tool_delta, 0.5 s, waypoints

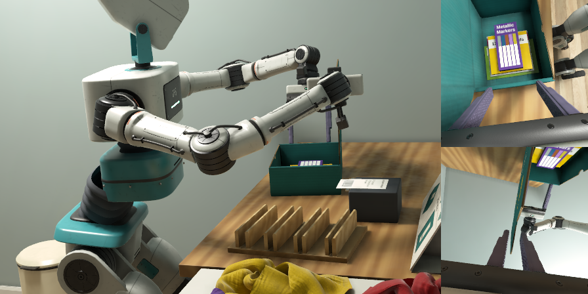R 277 261 1734, 18 11 98, -98 2 17, 26. L 232 463 1996, -6 93 -35, -98 0 18, 100. Base. Camera 552, -2 23 97, 100 8 0

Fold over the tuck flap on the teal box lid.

R501499505500500499474 L496501509500498500500 B500500500
